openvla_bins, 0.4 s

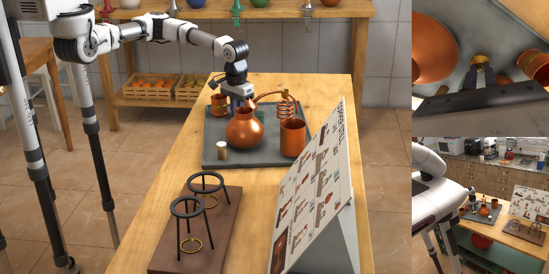R 105 -69 1633, 6 88 47, -64 -33 69, 17. Base. Camera 1592, -6 -88 -48

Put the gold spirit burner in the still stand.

124 82 100 128 128 128 19 128 128 128
